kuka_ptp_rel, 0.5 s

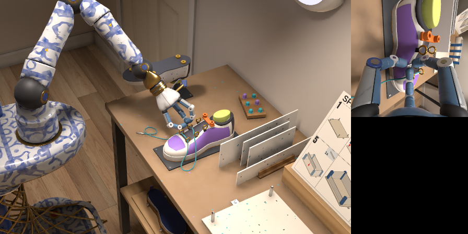R joints -42 46 -62 123 -7 -1 113, 540 -207 83, 42 -62 -66, -40 -78 48, 12, tips 0 -14 133, 13 7 132, -12 7 133. Torso joints 466. Base. Camera -128 -1460 1313, 34 69 -65, 90 -43 2

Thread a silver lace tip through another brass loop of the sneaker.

PTP_REL {A1 1.50, A2 1.64, A3 1.32, A4 -0.52, A5 0.70, A6 -1.22, A7 0.28}
GRIP(13.0)
